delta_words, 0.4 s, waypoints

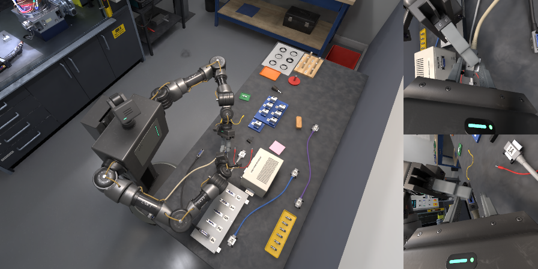R 105 1185 615, 12 44 89, 37 81 -45, 44. L 113 1183 629, -1 74 -68, -49 59 65, 35. Base. Camera 1332, -2 85 52, 100 2 0

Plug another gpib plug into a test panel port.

R right 0 close 37 L right 0 tipaway 0 close 9
